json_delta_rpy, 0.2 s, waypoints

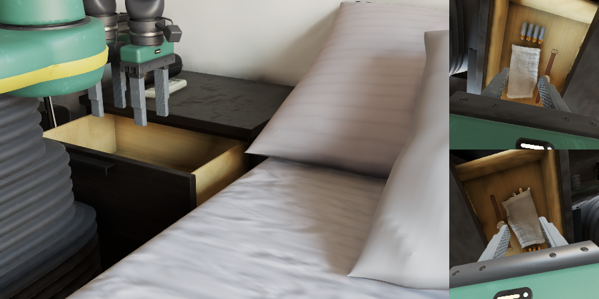R 361 -155 192, 0 0 -100, -100 5 0, 58. L 364 -44 192, 1 0 -100, 100 -4 1, 58. Base. Camera -573 -856 570, 81 46 -37, 49 -87 -1

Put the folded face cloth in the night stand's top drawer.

{"right": {"position": {"x": 0.4, "y": -0.5, "z": 41.0}, "rotation": {"roll": 0.1, "pitch": 0.2, "yaw": 0.0}}, "left": {"position": {"x": 0.5, "y": -0.3, "z": 40.2}, "rotation": {"roll": 0.3, "pitch": 0.6, "yaw": -0.3}}, "base": {"forward": -0.2, "left": 0.0, "turn_left": 0.0}}
